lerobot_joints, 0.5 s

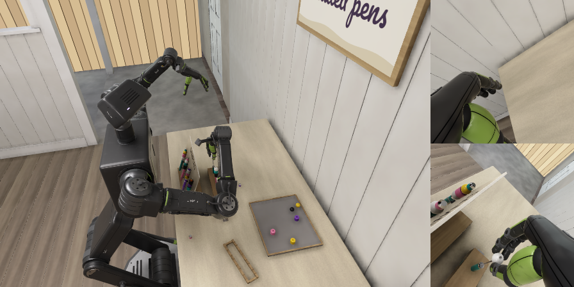R joints 65 5 -59 99 -103 84 164, 360 129 154, 0 1 -100, -16 99 1, 10, tips 16 32 125, 25 57 126, 6 56 125, -10 43 56, -22 42 51. L joints 89 93 -44 117 -88 98 -151, 339 432 347, 0 0 -100, -99 -10 0, 96, tips 15 12 123, 21 -106 124, 4 -106 125, -13 -107 122, -28 -104 102. Torso joints 417. Base. Camera 205 -893 1035, 13 78 -62, 98 -20 -5
{"right_j1.pos": 65.0, "right_j2.pos": 4.6, "right_j3.pos": -59.1, "right_j4.pos": 99.2, "right_j5.pos": -102.8, "right_j6.pos": 83.9, "right_j7.pos": 164.5, "right_grip.pos": 10, "right_thumb_x.pos": 15.9, "right_thumb_y.pos": 31.8, "right_thumb_z.pos": 124.8, "right_index_x.pos": 24.6, "right_index_y.pos": 57.5, "right_index_z.pos": 125.7, "right_middle_x.pos": 5.8, "right_middle_y.pos": 56.3, "right_middle_z.pos": 125.2, "right_ring_x.pos": -9.9, "right_ring_y.pos": 43.0, "right_ring_z.pos": 55.8, "right_little_x.pos": -21.9, "right_little_y.pos": 42.2, "right_little_z.pos": 50.8, "left_j1.pos": 89.5, "left_j2.pos": 93.1, "left_j3.pos": -43.7, "left_j4.pos": 116.7, "left_j5.pos": -87.6, "left_j6.pos": 98.5, "left_j7.pos": -151.2, "left_grip.pos": 100, "left_thumb_x.pos": 15.0, "left_thumb_y.pos": 12.0, "left_thumb_z.pos": 123.1, "left_index_x.pos": 21.1, "left_index_y.pos": -105.7, "left_index_z.pos": 124.2, "left_middle_x.pos": 4.0, "left_middle_y.pos": -106.2, "left_middle_z.pos": 125.3, "left_ring_x.pos": -12.5, "left_ring_y.pos": -106.9, "left_ring_z.pos": 121.5, "left_little_x.pos": -28.1, "left_little_y.pos": -104.4, "left_little_z.pos": 102.2, "t1.pos": 417.0, "forward.pos": 0.0, "left.pos": 0.0, "turn_left.pos": 0.0}

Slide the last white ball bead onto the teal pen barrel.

{"right_j1.pos": 62.1, "right_j2.pos": 5.5, "right_j3.pos": -61.0, "right_j4.pos": 99.1, "right_j5.pos": -105.0, "right_j6.pos": 81.6, "right_j7.pos": 162.6, "right_grip.pos": 0, "right_thumb_x.pos": 17.2, "right_thumb_y.pos": 42.9, "right_thumb_z.pos": 121.7, "right_index_x.pos": 23.0, "right_index_y.pos": 51.2, "right_index_z.pos": 123.6, "right_middle_x.pos": 6.3, "right_middle_y.pos": 51.9, "right_middle_z.pos": 123.7, "right_ring_x.pos": -10.0, "right_ring_y.pos": 43.2, "right_ring_z.pos": 55.7, "right_little_x.pos": -21.2, "right_little_y.pos": 41.4, "right_little_z.pos": 51.5, "left_j1.pos": 89.5, "left_j2.pos": 93.1, "left_j3.pos": -43.7, "left_j4.pos": 116.7, "left_j5.pos": -87.6, "left_j6.pos": 98.5, "left_j7.pos": -151.2, "left_grip.pos": 100, "left_thumb_x.pos": 15.0, "left_thumb_y.pos": 11.9, "left_thumb_z.pos": 123.1, "left_index_x.pos": 21.1, "left_index_y.pos": -105.6, "left_index_z.pos": 124.2, "left_middle_x.pos": 3.9, "left_middle_y.pos": -106.2, "left_middle_z.pos": 125.3, "left_ring_x.pos": -12.6, "left_ring_y.pos": -106.9, "left_ring_z.pos": 121.5, "left_little_x.pos": -28.2, "left_little_y.pos": -104.4, "left_little_z.pos": 102.2, "t1.pos": 417.0, "forward.pos": 0.0, "left.pos": 0.0, "turn_left.pos": 0.0}
